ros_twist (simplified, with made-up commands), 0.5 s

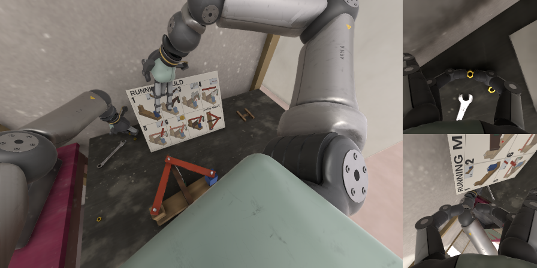R 567 -181 314, 59 33 -74, -79 7 -61, 20, tips 0 -20 129, 23 103 129, 0 18 130, -23 98 133. L 720 -37 1, 16 -14 -98, -77 -64 -3, 9, tips 0 15 128, 23 -100 132, 0 -12 130, -23 -101 130. Base. Camera 113 -50 587, 48 -39 -79, -63 -78 0

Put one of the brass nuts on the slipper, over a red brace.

right_twist: {linear: {x: 0.000, y: 0.000, z: 0.000}, angular: {x: 0.00, y: 0.00, z: 0.00}}
right_gripper: {position: 0.020}
right_thumb: {thumb_x: 0.000, thumb_y: 0.000, thumb_z: 0.000}
right_index: {index_x: 0.000, index_y: 0.000, index_z: 0.000}
right_middle: {middle_x: 0.000, middle_y: 0.000, middle_z: 0.000}
right_ring: {ring_x: 0.000, ring_y: 0.000, ring_z: 0.000}
left_twist: {linear: {x: 0.000, y: 0.000, z: 0.000}, angular: {x: 0.00, y: 0.00, z: 0.00}}
left_gripper: {position: 0.000}
left_thumb: {thumb_x: 0.000, thumb_y: -0.003, thumb_z: -0.002}
left_index: {index_x: 0.000, index_y: 0.014, index_z: 0.012}
left_middle: {middle_x: 0.000, middle_y: 0.001, middle_z: 0.002}
left_ring: {ring_x: 0.000, ring_y: 0.014, ring_z: 0.011}
cmd_vel: {linear: {x: 0.000, y: 0.000}, angular: {z: 0.000}}
